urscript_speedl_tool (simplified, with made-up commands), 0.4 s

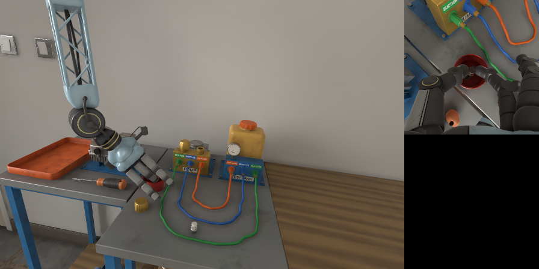R -143 405 642, 57 76 31, 52 -4 -85, 11, tips 0 -18 175, 30 95 176, 0 17 178, -30 103 174. Camera 457, 3 35 94, 100 -8 0

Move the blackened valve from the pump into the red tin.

speedl(in_tool([0.000, -0.001, 0.000, -0.04, 0.00, 0.05]), a=5)
rq_move(228)
set_thumb([0.000, -0.010, 0.001])
set_index([0.000, 0.004, -0.003])
set_middle([0.000, 0.011, -0.003])
set_ring([0.000, 0.000, 0.000])
